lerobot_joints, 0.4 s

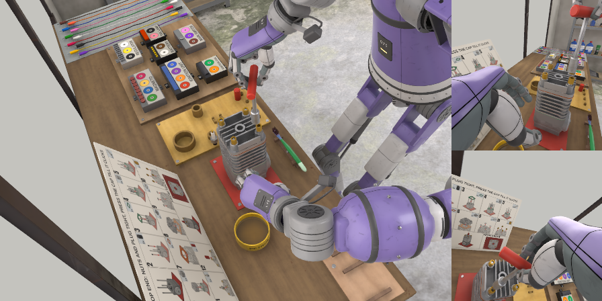R joints 149 8 -105 108 91 -94 124, 435 29 365, 3 -1 -100, 86 -51 3, 11, tips 15 32 124, 23 59 125, 7 58 126, -10 43 56. L joints 77 54 -54 81 123 -71 -27, 488 179 213, -40 -48 -78, -64 76 -13, 49, tips 15 -15 124, 24 -78 126, 6 -79 125, -10 -41 66. Torso joints 466. Base. Camera 678 537 891, -18 -57 -80, -89 43 -11
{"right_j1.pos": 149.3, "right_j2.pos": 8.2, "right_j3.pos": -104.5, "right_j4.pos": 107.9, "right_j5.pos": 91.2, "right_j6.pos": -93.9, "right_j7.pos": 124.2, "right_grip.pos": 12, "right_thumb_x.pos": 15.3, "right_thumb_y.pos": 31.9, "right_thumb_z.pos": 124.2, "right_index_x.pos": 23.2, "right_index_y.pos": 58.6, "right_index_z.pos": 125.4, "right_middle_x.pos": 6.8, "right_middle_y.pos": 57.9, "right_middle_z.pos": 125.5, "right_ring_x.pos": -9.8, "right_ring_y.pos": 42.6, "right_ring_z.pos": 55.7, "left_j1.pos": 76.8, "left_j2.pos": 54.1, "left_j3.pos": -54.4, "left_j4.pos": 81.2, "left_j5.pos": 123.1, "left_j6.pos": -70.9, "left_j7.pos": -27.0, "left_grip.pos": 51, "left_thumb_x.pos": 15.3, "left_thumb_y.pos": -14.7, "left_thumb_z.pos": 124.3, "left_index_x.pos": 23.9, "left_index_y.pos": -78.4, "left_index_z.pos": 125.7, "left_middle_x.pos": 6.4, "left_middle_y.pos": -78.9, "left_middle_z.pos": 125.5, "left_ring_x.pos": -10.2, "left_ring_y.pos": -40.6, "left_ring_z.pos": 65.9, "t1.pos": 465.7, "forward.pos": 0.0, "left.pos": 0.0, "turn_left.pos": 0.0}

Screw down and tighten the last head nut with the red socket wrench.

{"right_j1.pos": 148.5, "right_j2.pos": 4.8, "right_j3.pos": -104.6, "right_j4.pos": 105.9, "right_j5.pos": 93.6, "right_j6.pos": -96.6, "right_j7.pos": 130.5, "right_grip.pos": 0, "right_thumb_x.pos": 16.4, "right_thumb_y.pos": 49.3, "right_thumb_z.pos": 118.4, "right_index_x.pos": 21.8, "right_index_y.pos": 50.0, "right_index_z.pos": 122.5, "right_middle_x.pos": 5.5, "right_middle_y.pos": 48.4, "right_middle_z.pos": 121.4, "right_ring_x.pos": -9.8, "right_ring_y.pos": 42.7, "right_ring_z.pos": 55.6, "left_j1.pos": 76.9, "left_j2.pos": 54.2, "left_j3.pos": -54.3, "left_j4.pos": 81.3, "left_j5.pos": 123.1, "left_j6.pos": -70.9, "left_j7.pos": -27.0, "left_grip.pos": 51, "left_thumb_x.pos": 15.3, "left_thumb_y.pos": -14.2, "left_thumb_z.pos": 124.3, "left_index_x.pos": 23.9, "left_index_y.pos": -78.4, "left_index_z.pos": 125.7, "left_middle_x.pos": 6.4, "left_middle_y.pos": -78.9, "left_middle_z.pos": 125.6, "left_ring_x.pos": -10.2, "left_ring_y.pos": -40.8, "left_ring_z.pos": 65.3, "t1.pos": 465.6, "forward.pos": -0.1, "left.pos": -0.1, "turn_left.pos": 0.0}
